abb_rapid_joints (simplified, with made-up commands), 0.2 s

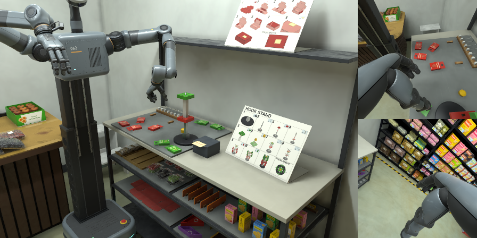R joints 1 122 16 124 101 -57 46, 524 -304 590, 0 0 -100, 100 0 0, 96, tips 17 -13 122, 29 106 123, 6 107 125, -18 107 121. L joints 78 82 -103 108 -79 89 65, 346 325 296, 6 46 -89, 93 29 21, 66, tips 17 -4 125, 27 -86 125, 6 -86 125, -13 -40 67. Torso joints 924. Base. Camera 1685 -734 806, -69 63 -35, 67 74 -1
T_ROB_R: MoveAbsJ [1.1,122.4,16.2,123.7,100.6,-56.7,45.6], v10, fine, tool0;
T_ROB_R: g_MoveTo 96.0;
T_ROB_R: Set_thumb [16.8,-12.7,121.9];
T_ROB_R: Set_index [29.1,106.0,123.5];
T_ROB_R: Set_middle [5.6,107.0,124.6];
T_ROB_R: Set_ring [-18.0,106.8,121.1];
T_ROB_L: MoveAbsJ [77.6,81.6,-103.0,108.5,-78.8,88.7,65.3], v10, fine, tool0;
T_ROB_L: g_MoveTo 65.6;
T_ROB_L: Set_thumb [17.3,-3.9,124.7];
T_ROB_L: Set_index [27.1,-85.9,124.8];
T_ROB_L: Set_middle [5.6,-86.2,124.6];
T_ROB_L: Set_ring [-13.1,-40.5,67.0];
Set_torso [924.4];
Set_base [0.0,0.0,0.0];

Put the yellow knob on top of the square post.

T_ROB_R: MoveAbsJ [1.0,122.5,16.2,123.7,100.6,-56.6,45.6], v10, fine, tool0;
T_ROB_L: MoveAbsJ [74.1,81.4,-103.7,115.4,-81.8,80.1,81.6], v300, fine, tool0;
T_ROB_L: g_MoveTo 62.5;
T_ROB_L: Set_thumb [17.1,-4.2,123.4];
T_ROB_L: Set_index [27.2,-83.8,124.8];
T_ROB_L: Set_middle [5.6,-84.2,124.6];
T_ROB_L: Set_ring [-13.1,-40.5,67.1];
